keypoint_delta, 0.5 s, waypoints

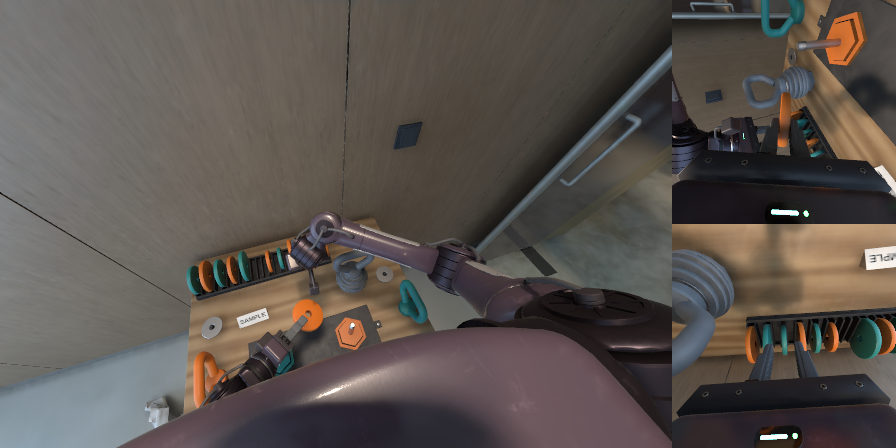R -94 649 340, -14 92 37, -94 -1 -34, 30. L -90 622 146, 51 38 77, -39 90 -19, 14. Base. Camera 822, 0 80 60, 100 0 0

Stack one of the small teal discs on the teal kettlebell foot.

R475541561506496507504498511 L604589466520406523495427511
